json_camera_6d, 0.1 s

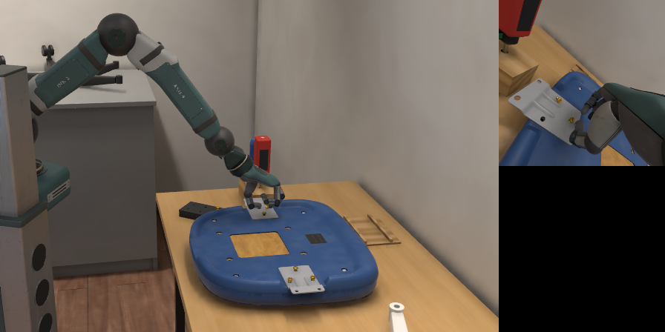R 42 117 1739, 3 94 35, 99 -7 11, 7, tips 18 31 106, 18 64 108, 7 43 74. Base. Camera 787, 3 -94 -34
{"arm": {"position": [0.042, 0.117, 1.739], "rotation": [-0.132, -0.342, 0.930, 0.991, -0.074, 0.113], "gripper": 0.007, "thumb": [0.018, 0.031, 0.106], "index": [0.018, 0.064, 0.108], "middle": [0.007, 0.043, 0.074]}, "base": [0.000, 0.000, 0.000]}

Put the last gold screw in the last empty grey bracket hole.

{"arm": {"position": [0.042, 0.116, 1.738], "rotation": [-0.130, -0.342, 0.931, 0.991, -0.072, 0.112], "gripper": 0.008, "thumb": [0.018, 0.031, 0.106], "index": [0.017, 0.064, 0.108], "middle": [0.007, 0.043, 0.074]}, "base": [0.000, 0.000, 0.000]}
